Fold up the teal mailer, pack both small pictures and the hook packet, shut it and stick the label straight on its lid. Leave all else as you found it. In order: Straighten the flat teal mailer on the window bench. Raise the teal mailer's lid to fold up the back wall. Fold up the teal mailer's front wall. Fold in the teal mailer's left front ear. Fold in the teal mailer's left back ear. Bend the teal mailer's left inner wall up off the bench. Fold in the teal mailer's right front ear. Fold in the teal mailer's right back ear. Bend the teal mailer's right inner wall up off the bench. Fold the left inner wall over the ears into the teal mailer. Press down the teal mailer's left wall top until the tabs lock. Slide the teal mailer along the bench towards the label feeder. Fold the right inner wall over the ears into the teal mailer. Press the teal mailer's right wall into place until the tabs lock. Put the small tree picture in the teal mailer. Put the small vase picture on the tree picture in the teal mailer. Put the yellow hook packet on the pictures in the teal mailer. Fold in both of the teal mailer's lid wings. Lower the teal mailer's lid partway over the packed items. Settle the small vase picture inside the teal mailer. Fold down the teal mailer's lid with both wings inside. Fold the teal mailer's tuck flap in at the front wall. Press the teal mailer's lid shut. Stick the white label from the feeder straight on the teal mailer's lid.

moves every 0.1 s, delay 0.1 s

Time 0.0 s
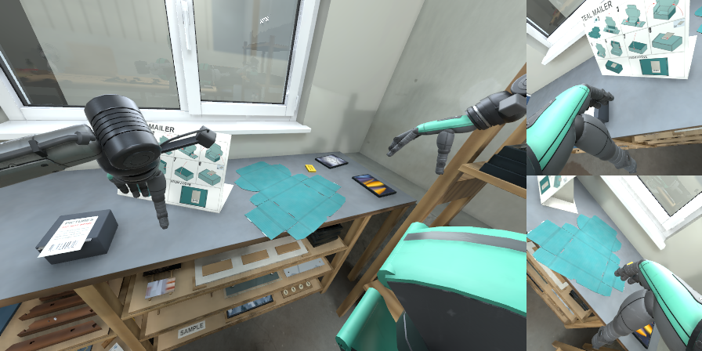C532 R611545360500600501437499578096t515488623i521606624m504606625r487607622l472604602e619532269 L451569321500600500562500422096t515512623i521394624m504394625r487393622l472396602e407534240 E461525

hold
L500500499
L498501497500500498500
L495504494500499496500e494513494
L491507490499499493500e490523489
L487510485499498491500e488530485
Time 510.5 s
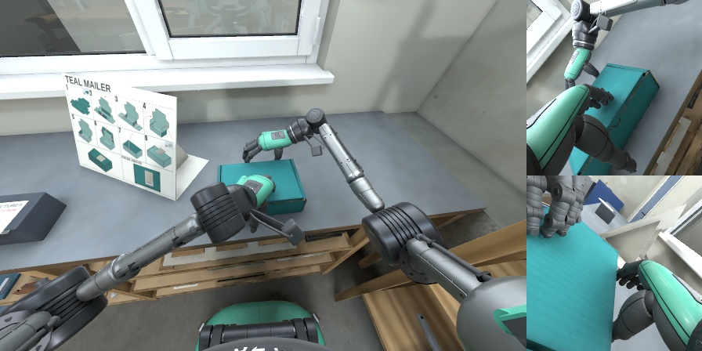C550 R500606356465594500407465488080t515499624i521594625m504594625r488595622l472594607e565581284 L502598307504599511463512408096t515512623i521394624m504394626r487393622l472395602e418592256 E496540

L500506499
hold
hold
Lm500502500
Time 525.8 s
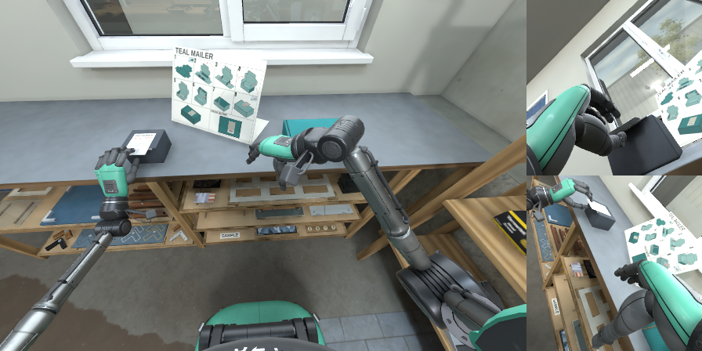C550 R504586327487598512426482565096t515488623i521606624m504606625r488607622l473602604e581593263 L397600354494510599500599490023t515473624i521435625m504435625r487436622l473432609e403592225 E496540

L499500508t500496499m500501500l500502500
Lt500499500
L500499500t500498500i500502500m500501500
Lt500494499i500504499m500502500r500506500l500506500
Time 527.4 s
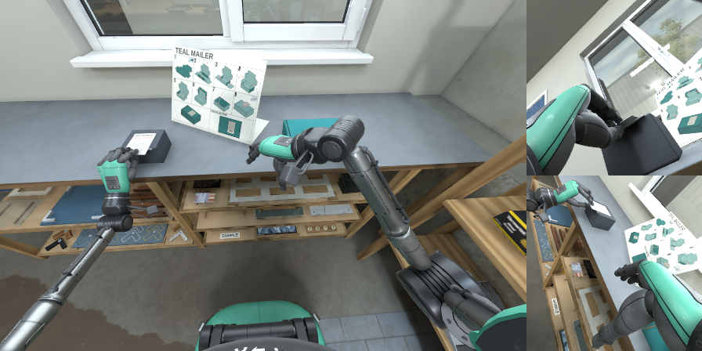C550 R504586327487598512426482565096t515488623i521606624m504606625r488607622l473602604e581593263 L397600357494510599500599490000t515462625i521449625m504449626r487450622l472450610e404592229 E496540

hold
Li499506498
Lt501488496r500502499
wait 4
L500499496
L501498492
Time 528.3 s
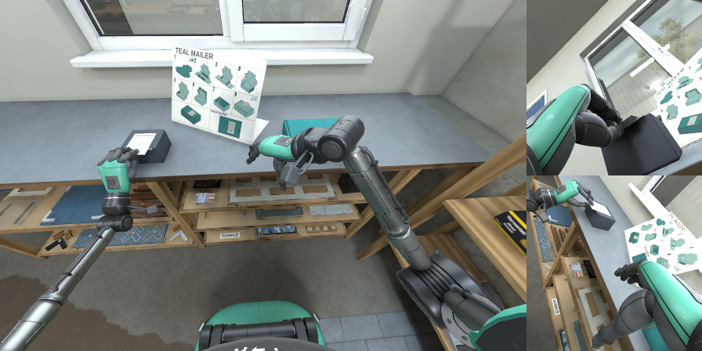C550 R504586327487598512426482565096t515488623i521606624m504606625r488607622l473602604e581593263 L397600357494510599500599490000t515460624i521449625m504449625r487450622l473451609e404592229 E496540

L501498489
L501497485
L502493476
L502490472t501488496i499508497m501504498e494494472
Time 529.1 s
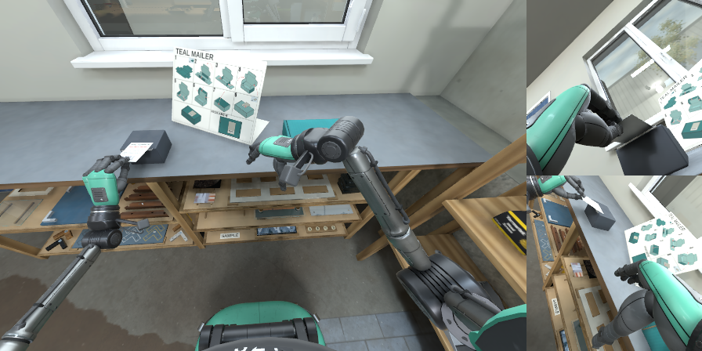C550 R504586327487598511426482565096t515488623i521606624m504606625r488607622l473602604e581593263 L398595343494511599500599489000t515460624i521449626m505449626r487451621l473451609e401589214 E496540

L502489472e498490472
L502488472e499489473
L502490472e499489473
L505491474e501489475
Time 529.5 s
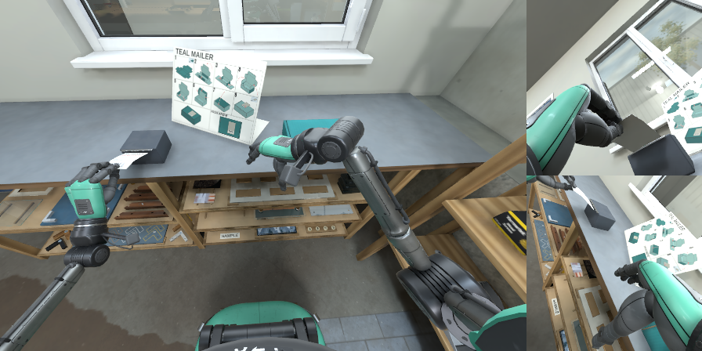C550 R504586328487598512426482565096t515488623i521606624m504606625r488607622l473602604e581593263 L399591331494511599500599489000t515460624i521449626m505449626r487451621l473451609e400586202 E496540

L523493486500500500500e509499483
L542494499499500500500e519511492
L553495506498500500500e525519498
L555495507497500500500e528520500
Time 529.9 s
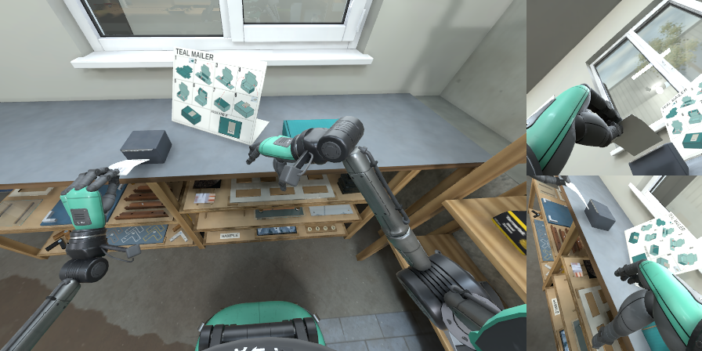C550 R504586328487598512426482565096t515488623i521606624m504606625r488607622l473602604e581593263 L407588325494512599500599488000t515460624i521449626m505449626r487451621l473451609e404585195 E496540

L555496507497500500500e531520502
L555496507498500500500e534520504
L555496507498500500500e536519505
L552496506498501499500
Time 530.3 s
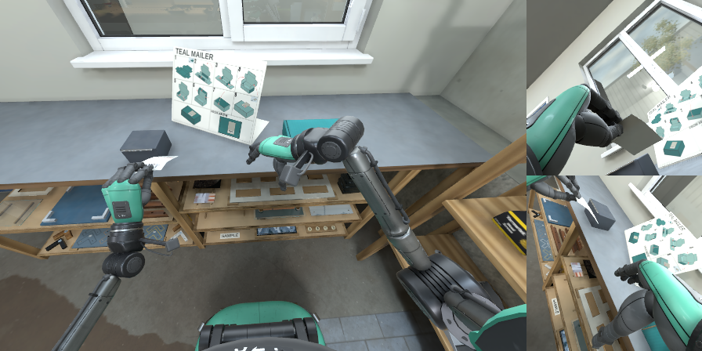C550 R504586328487598512426482565096t515488623i521606624m504606625r488607622l473602604e581593263 L429586328493515599501599485000t515460624i521449626m505449626r487451621l473451609e417593195 E496540

L534497504498501500500
L513498502
hold
hold
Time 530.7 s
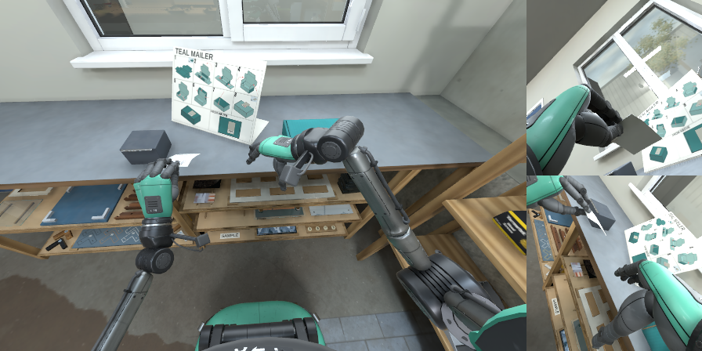C550 R504586327487598511426482565096t515488623i521606624m504606625r488607622l473602604e581593263 L444584330493517598501598483000t515460624i521449626m505449626r487451621l473451609e427598197 E496540

hold
B501499500
B503494500
B507484500
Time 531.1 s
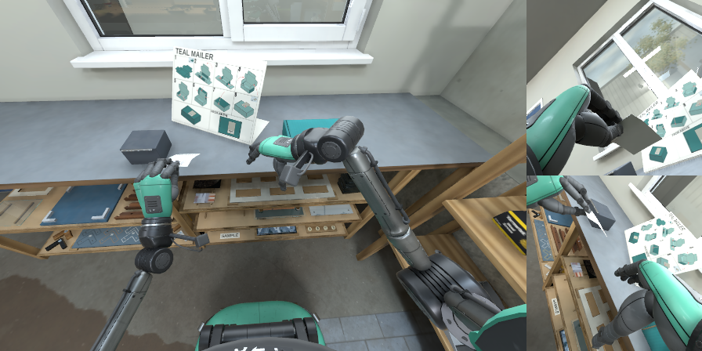C550 R504586327487598512426482565096t515488623i521606624m504606625r488607622l473602604e581593263 L444584330493517598501598483000t515460624i521449626m505449626r487451621l473451609e427598197 E496540

L502500501500500500500 B512472500
B518460500
B522451501
L502500501 B525444501
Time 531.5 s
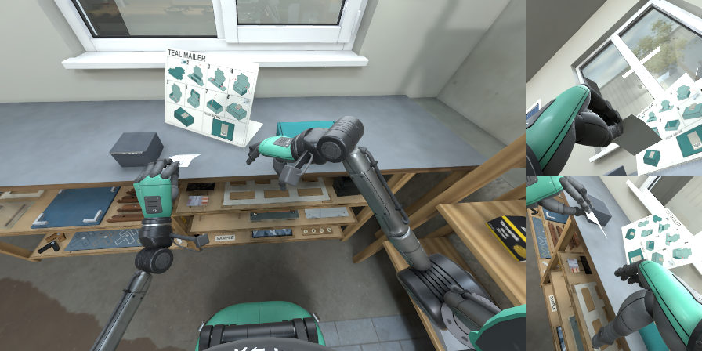C550 R504586328487598512426483565096t515488623i521606624m504606625r488607622l473602604e582593264 L444585330493517598501599483000t515460624i521449626m505449626r487451621l473451609e427598197 E496540

B527440501
B527438500
B527439501
B526442501
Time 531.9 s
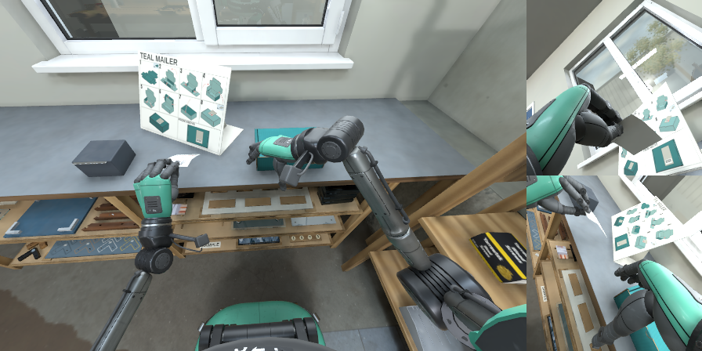C550 R504586327487598512426482565096t515488623i521606624m504606625r488607622l473602604e581593263 L444585330493517598501598483000t515460624i521449626m505449626r487451621l473451609e426598197 E496540

B524448501
B520456500
B515465500
B510476500
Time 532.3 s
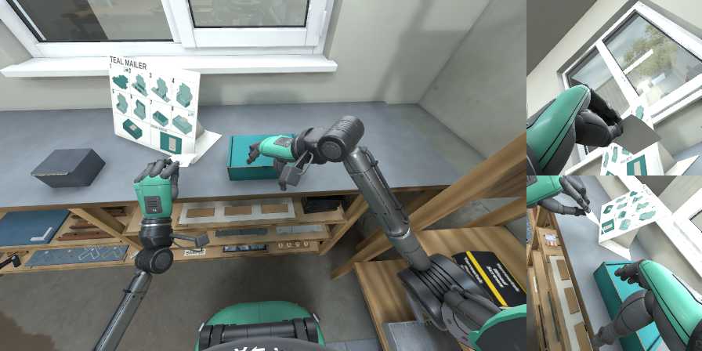C550 R504587327486598511426482565096t515488623i521606624m504606625r488607622l473602604e580593263 L443585329493517598501598483000t515460624i521449626m505449626r487451621l473451609e426598196 E496540

B505489500
hold
hold
hold
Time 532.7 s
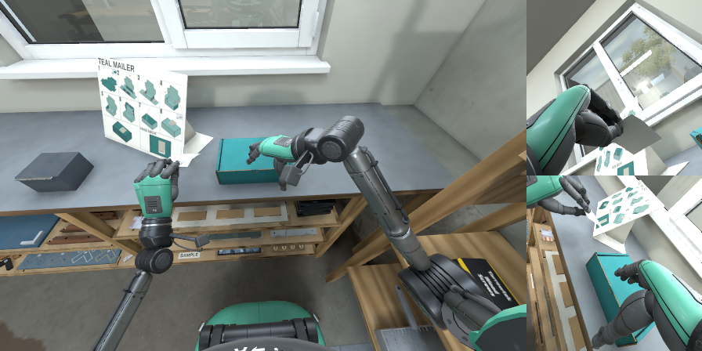C550 R504586327486598511426482565096t515488623i521606624m504606625r488607622l473602604e580593263 L443584330493517598501598483000t515460624i521449626m505449626r487451621l473451609e426598196 E497540

hold
hold
hold
hold
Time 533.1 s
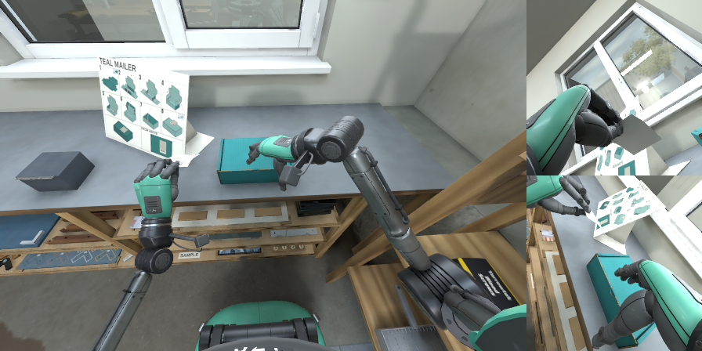C550 R504586327487598511426482565096t515488623i521606624m504606625r488607622l473602604e581593263 L443585330493517598501598483000t515460624i521449626m505449626r487451621l473451609e426598197 E496540

hold
hold
hold
R506498512499493497500 L519499504
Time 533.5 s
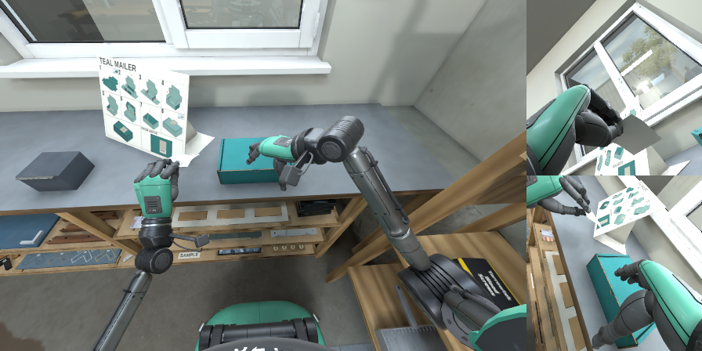C550 R504586327487598512426482565096t515488623i521606624m504606625r488607622l473602604e581593263 L444585330493517598501598483000t515460624i521449626m505449626r487451621l473451609e426598197 E496540

R511496525499486494500 L537499507
R516495533499482493500 L547499509500499500500
R516496532498481493500 L547499509
R515494530498482493500 L546499509500499500500
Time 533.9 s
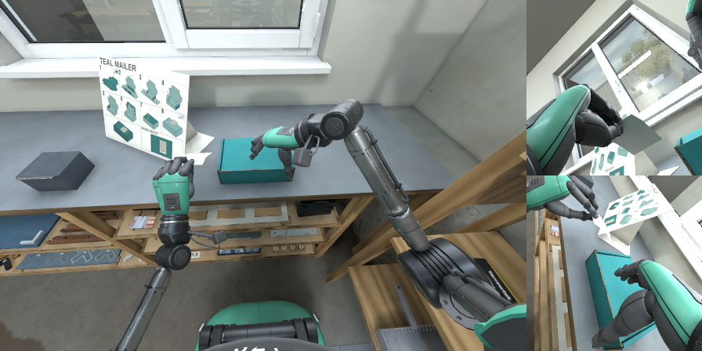C550 R508585335492599508416489553096t515488623i521606624m504606625r488607622l473602604e581588271 L455584332493517598501598483000t515460624i521449626m505449626r487451621l473451609e436601199 E496540

R514494530499482493500 L546499509
R514495531499482493500 L546499509e529504514
R517497533499482493500 L546499509500500500500e520503518
R522500538499484493500 L546499509e512504522
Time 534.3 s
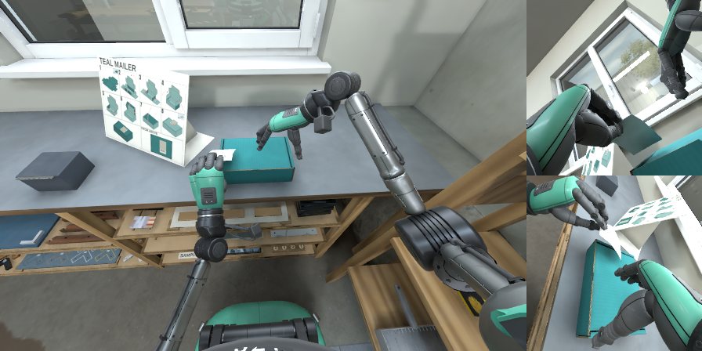C550 R514583348500600505404499529096t515488623i521606624m504606625r488607622l473602604e579578283 L474584336491517598501599483000t515460624i521449626m505449626r487451621l473451609e450603205 E496540

R526504542500487494500 L546498509500499500500e508504526
R530510544500493497500 L545499510e507504530
R531513540 L542500513e505502534
R521511526 L531505523e501501541
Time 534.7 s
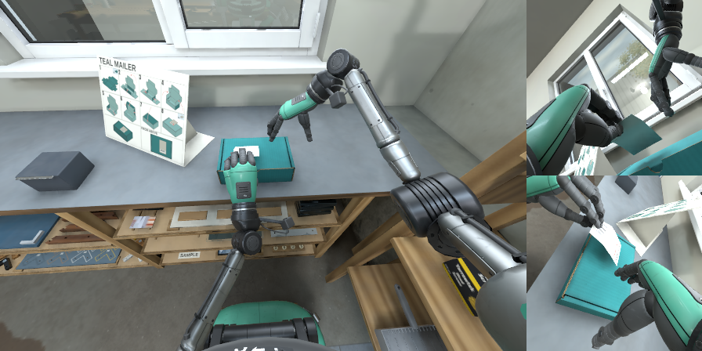C550 R525584364507600504401507511096t515488623i521606624m504606625r488607622l473602604e575566292 L493583340490517598502599483000t515460624i521449626m505449626r487451621l473451609e454605215 E496540

R509505510501500499500 L517508531e497500545
L506511524e493499534
L500512511e492499518
L499513502500500500500e494500507
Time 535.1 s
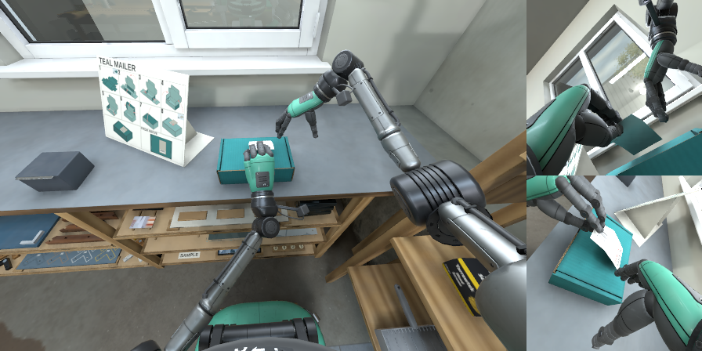C550 R530587371507600504401507511096t515488623i521606624m504606625r488607622l473602604e574563294 L502586350490517598502599483000t515460624i521449626m505449626r487451621l473451609e454605231 E496540

R500499499 L499513500499499500500e497500503
L500509500494500499500e499500499
L500505501489500499500e500500494
L500503500487500499500e502501492
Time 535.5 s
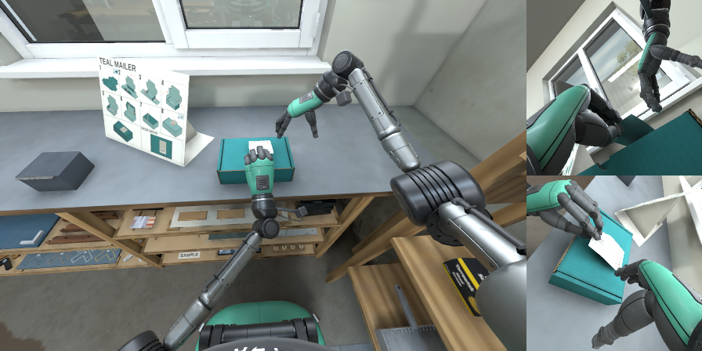C550 R530587371508600504401507511096t515488623i521606624m504606625r488607622l473602604e574563294 L502592350490520597502598480000t515460624i521449626m505449626r487451621l473451609e452605233 E496540

L500503500487500499500e504501493
L501504500487500498500e505500494
L501503501486500498500e506500495
L500503501486500499500e505500497
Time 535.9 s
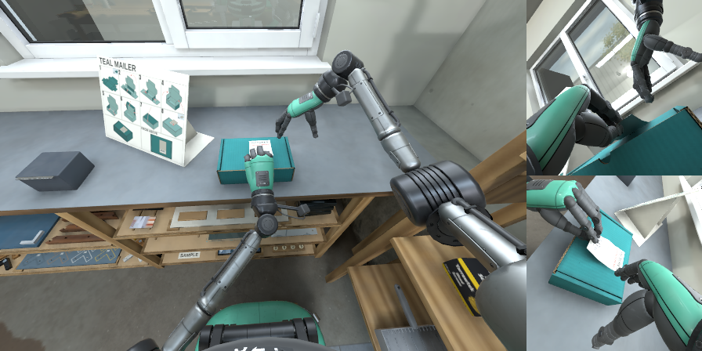C550 R530587371508600504401507511096t515488623i521606624m504606625r488607622l473602604e574563295 L502594351490538592504593463000t515460624i521449626m505449626r487451621l473451609e453605231 E496540

R500500500 L500503501487500499500e504500499
L500503500492500499500
L500501500
hold
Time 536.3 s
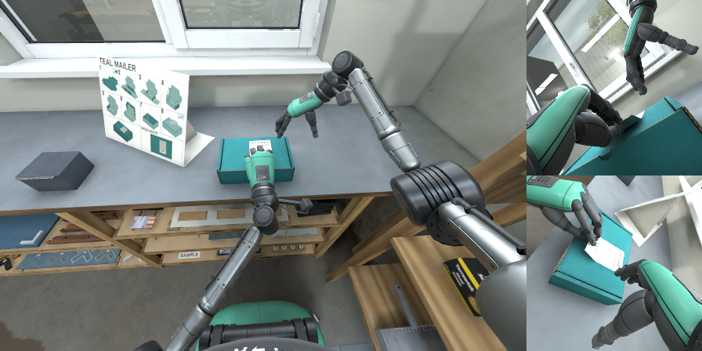C550 R530587371508600504401507511096t515488623i521606624m504606625r488607622l473602604e574563295 L502595351491552585505585448000t515460624i521449626m505449625r487450621l473451609e455605230 E496540

hold
R488502499 L499500500500501500500e495500502
R476504498 Le491501504
R468506498 L498500500500501500500
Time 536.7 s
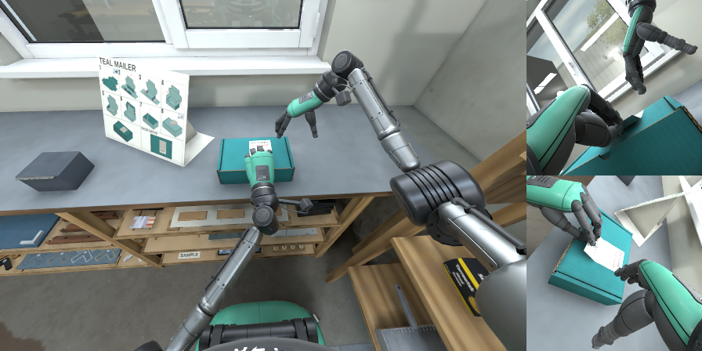C550 R529587371508600504401507511096t515488623i521606624m504606625r488607622l473602604e573563295 L502596351492553585505585447000t515460624i521449626m505449625r487450621l473451609e454605230 E496540

R469507498
R473512498
R480517498
R488516499
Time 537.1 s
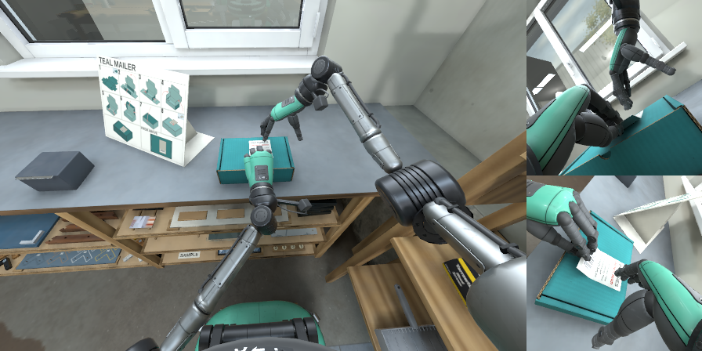C550 R517591370508600504401507511096t515488623i521606624m504606625r488607622l473602604e567564295 L502596350493553585504585447000t515460624i521449626m505449625r487450621l473451609e453605231 E496540

R496512499 Lm499503499r501502499
R499509499
R501508499
R501508500m500501501
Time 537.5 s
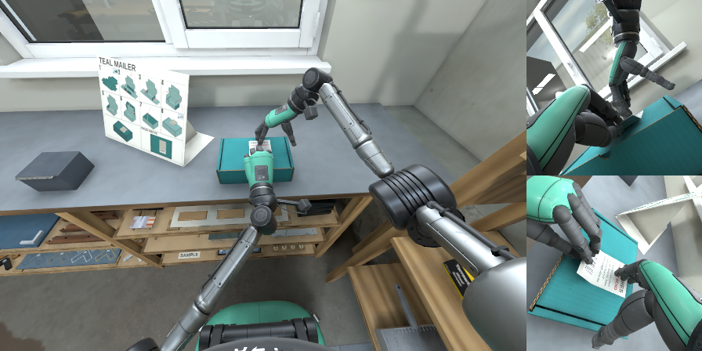C550 R513595370507600505401506511096t515488623i521606624m504606625r488607622l473602604e566566295 L501596351492553585504585447000t515460625i521449626m504449626r488450621l473451609e453605231 E496540

R501506499
R501498496
R501491491
R501492485
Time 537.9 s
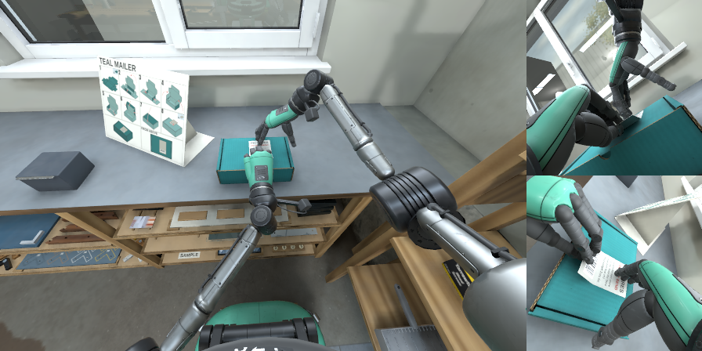C550 R514596370506600505401505511096t515488623i521606624m503607625r488607622l473602604e566567294 L502596351493553585504585447000t515460625i521449626m503449626r488450621l473451609e453605231 E496540

R501498481 L500499500
R501505486
R500507494
R500508500
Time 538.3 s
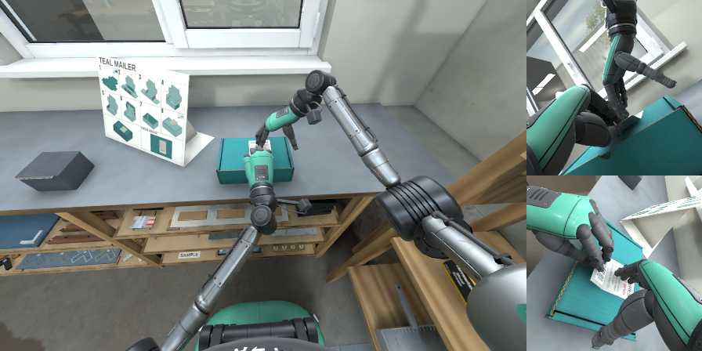C550 R514595363508600505401507511096t515488623i521606624m504607626r488607622l473602604e570571291 L502595351492553585504585447000t515460625i521449626m503449626r488450621l473451609e453605231 E496540

R500508500
R501508500
hold
hold
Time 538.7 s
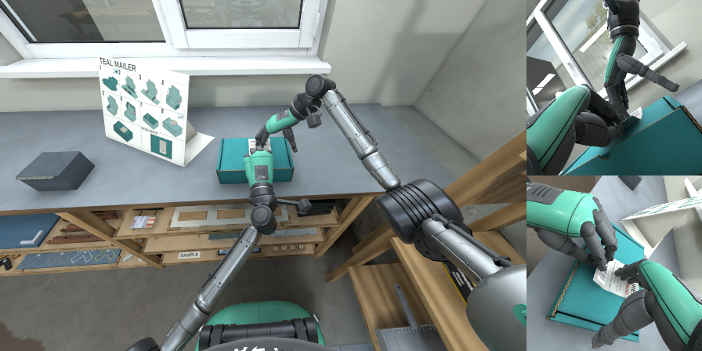C550 R514596363506600505401506511096t515488623i521606624m504607625r488607622l473602604e570571291 L501596351492553585504585447000t515461625i521450625m503449626r488450621l473451609e453605231 E496540

hold
Lt501494498i500503499m500501500r500501499
Lt499500500i500501500m500501500r500501500
Lt500501500i500499500m500499500r500499500l500499500
Rm499499501 Lt500502500i500498500m500498500r500498500l500498500
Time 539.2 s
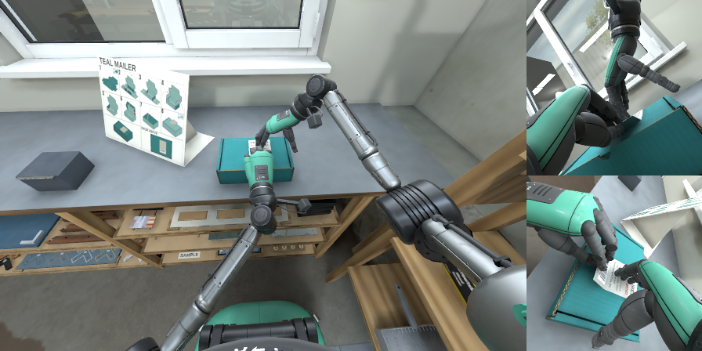C550 R514596363505600505401505511096t515488623i521606624m504607625r488607622l473602604e570572291 L502596351492553585504585447000t515461625i521449626m503449626r488450621l473451609e453605231 E496540

Lt500502500i500496500m500497500r500497500l500497500
Lt500502499i500493501m500496499r500496500l500496500
Lt500507499i500486500m500491499r500492500l500490500
Li500488501r500491500
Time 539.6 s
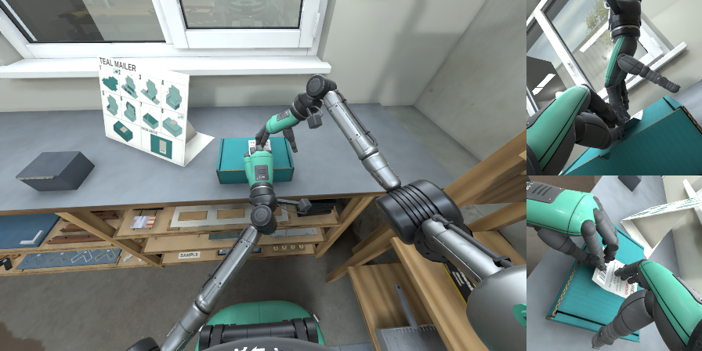C550 R514596363505600505401505511096t515488623i521606624m504607625r488607622l473602604e570572291 L502596351493553585505585447002t515465625i520450625m503446625r488447621l473448609e453605231 E496540

Lt500507499i501490500m501495500l500495500
Li501498500l500495500
Lt500506500i500501499
Lt500506501
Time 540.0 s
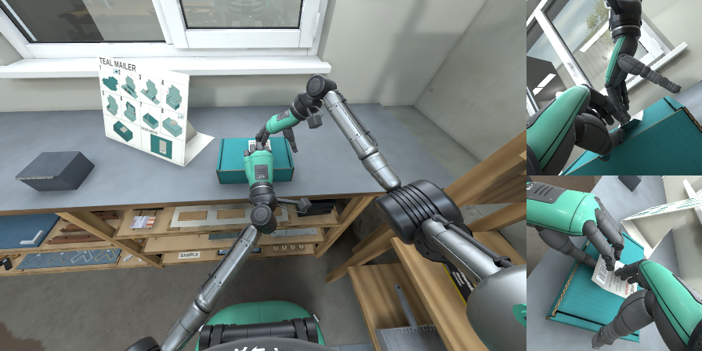C550 R514596363505600505401505511096t515488623i521606624m504606625r488607622l473602604e570572291 L501595351492553585505585448015t515468623i521437626m504439625r488438621l473440609e453605232 E496540

hold
Rm498499502
Lt500505502
L500501497
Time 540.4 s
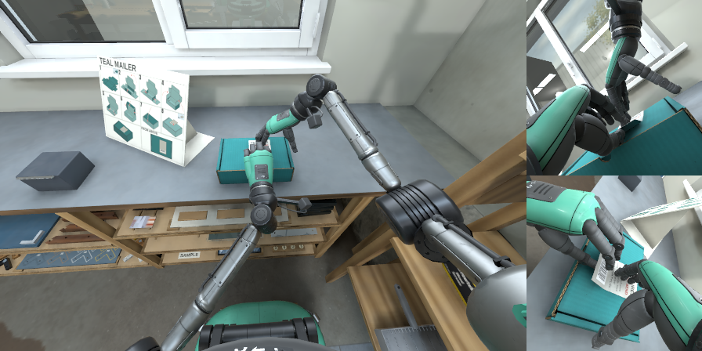C550 R514596363505600505401505511096t515488623i521606624m504606625r488607622l473602604e570572291 L502595351493553585505585448015t515469623i521439625m504439625r488438621l473437609e453605232 E496540

L500499495e494500499
L501498493e491500500
Rm499500501 L501497490t499505501e490501499
L502497487e490501497
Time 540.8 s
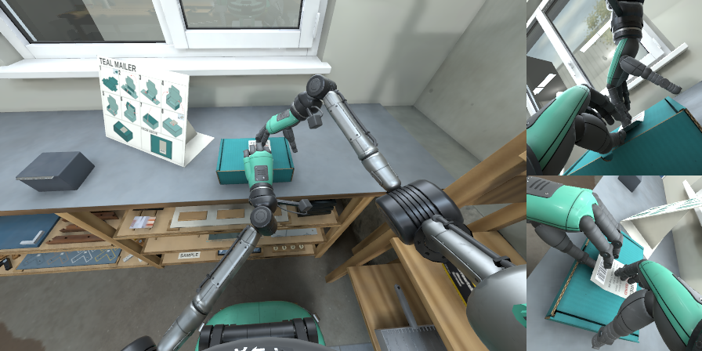C550 R514596363505600505401505510096t515488623i521606624m505606626r488607622l473602604e570572291 L502595349492553585505585448017t515471625i521439625m504439625r488438621l473437609e451605232 E496540

L501497487t500501500e490501497
L500496487501500500500t500496499e487500499
L501493483503501501500t500494499e481500500
R500502499m498499500 L501491479506501501500e477499501
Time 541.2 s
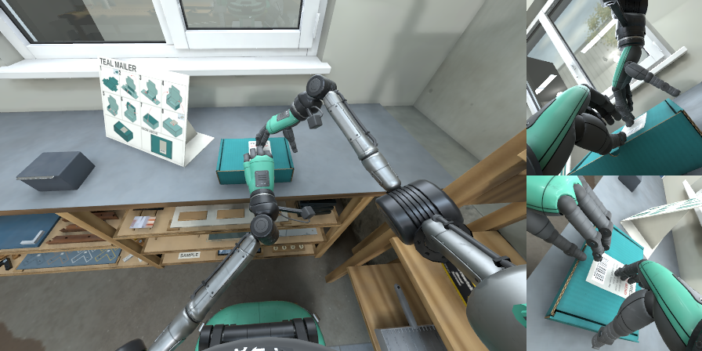C550 R514596364505600505401505511096t515488623i521606624m504607626r488607622l473602604e570572291 L502593343493552585504586448017t515472625i521439625m504439625r488438621l473437609e447605231 E496540

R501494495 L501490477506501500500e479499499
R501490489 L501490477506501500500
R501490482m501500500 L502489477507501501500
R502496477 L502492481506501501500
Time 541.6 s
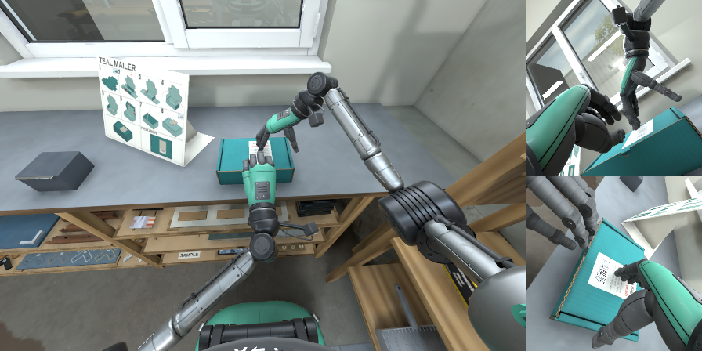C550 R514594360507600504401507511096t515488623i521606624m502606626r488607622l473602603e572572290 L503588333494544589503590456014t515468624i521439625m504439625r488438621l473437609e439605229 E496540

R502502476 L501496490
R501506482
R501507492
R500507498
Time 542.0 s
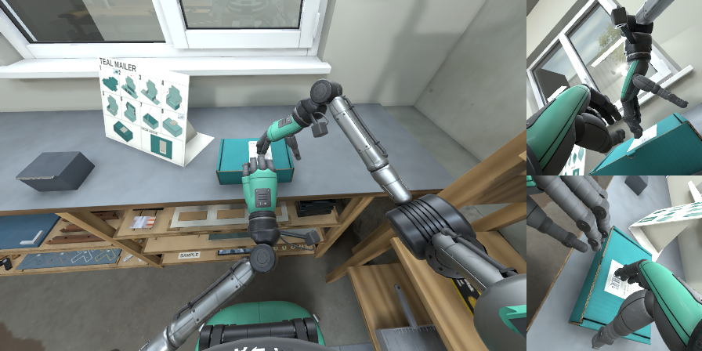C550 R515595352508600505401507511096t515488623i521606624m503606626r488607622l473602603e576576286 L503587330494541591502591460014t515468624i521439625m504439625r488438621l473437609e437605228 E496540

R500507500
R500506500
R500504500m501500500
R500504500 L500500500
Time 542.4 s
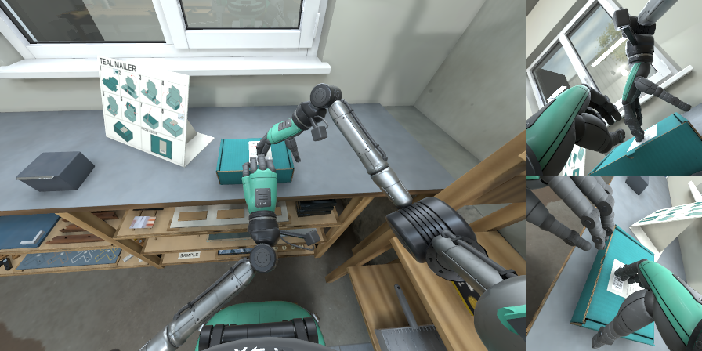C550 R515596352507600505401507511096t515488623i521606624m503606625r488607622l473602603e576577285 L503587330494541591502591460014t515468624i521439625m504439625r488438621l473437609e437605228 E496540

hold
hold
R500491500m501501500 L483495494502500500500t500503500i500497500m500497500r500497500l500496500
R502479501 L467491488504500500500t500508500i500491500m500491500r500492500l500492500
R509469507 L457488485505500500500t500514500i500486500m500486500r500490500l500486500
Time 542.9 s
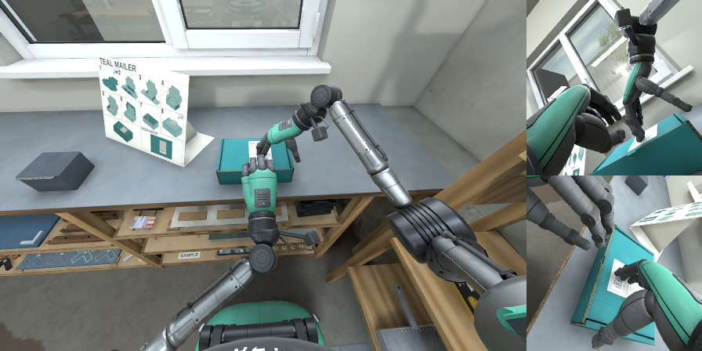C550 R515596352507600504401506511096t515488623i521606624m504606625r488607622l473602603e576577285 L501586329494540592502592460015t515468624i521439625m504438625r488437621l473436609e434605227 E496540

R518468513m499500500 L460488486505500500500t500517500i500483500m500485501r500489500l500485500e460488488
R526468517 L475492491t500516500i500485500m500485500r500484500l500485500
R527469518 Lt500510500m500490500
R527470518
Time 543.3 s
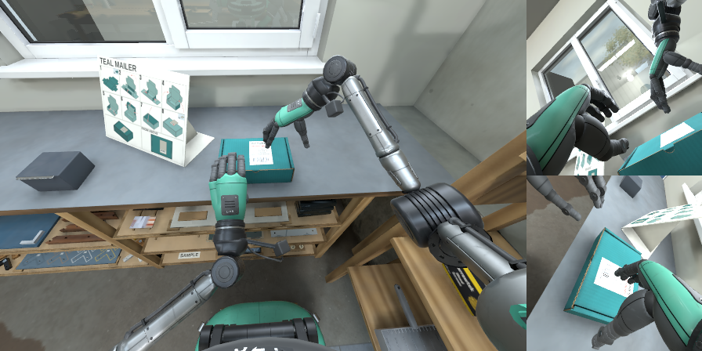C550 R521583356508600504401507511096t515488623i521606624m504607625r488607622l473602603e577570290 L486582324495534594502594466050t515486625i521420625m504421625r488423622l473418610e420601221 E496540

R524471517
R515481511
R506492504
hold
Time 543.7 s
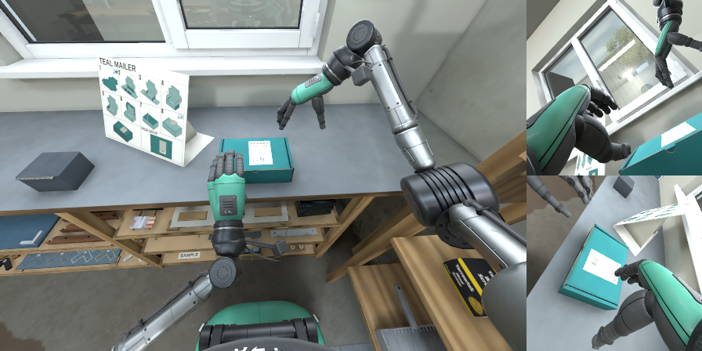C550 R530572362507600504401507511096t515488623i521606624m504607625r488607622l473602603e578562294 L486582324494534594502594466060t515491625i521416625m504416625r488415621l473413610e419601221 E496540

L500500500
hold
hold
hold
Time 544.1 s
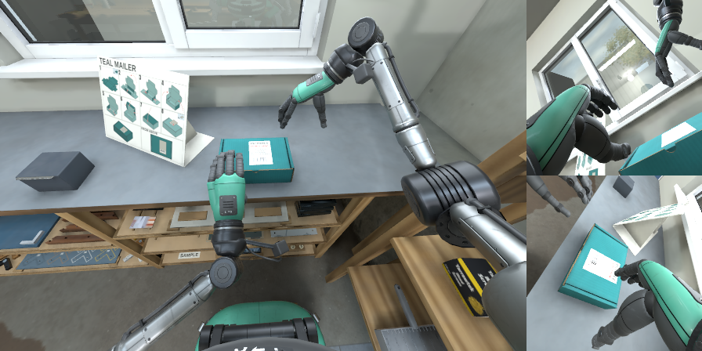C550 R531572363508600504401507511096t515488623i521606624m504607625r488607622l473602603e578562294 L486582324494534594502594466060t515491625i521416625m504416625r488415621l473413610e419601221 E496540

hold
hold
hold
hold
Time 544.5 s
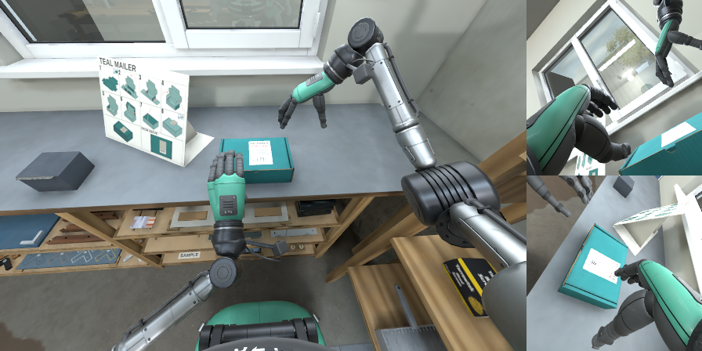C550 R531572363508600504401507511096t515488623i521606624m504607625r488607622l473602603e578562294 L486582324494534594502594466060t515491625i521416625m504416625r488415621l473413610e419601221 E496540

done
